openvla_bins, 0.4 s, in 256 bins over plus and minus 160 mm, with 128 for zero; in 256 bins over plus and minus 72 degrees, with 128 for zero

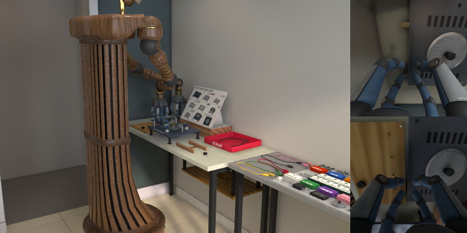R -128 18 3170, 0 98 22, 97 5 -22, 36, tips 0 -28 179, 27 0 178, 0 27 178, -28 0 179. L 31 -24 3358, 0 98 22, -22 22 -95, 36, tips 0 28 179, 28 0 179, 0 -27 179, -28 0 179. Base. Camera 789, 0 -98 -22

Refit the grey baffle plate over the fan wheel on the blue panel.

126 145 132 129 129 128 47 128 128 128 128 128 128 128 128 128 128 128 128 129 145 130 128 130 129 46 128 128 128 128 128 128 128 128 128 128 128 128 128 128 128
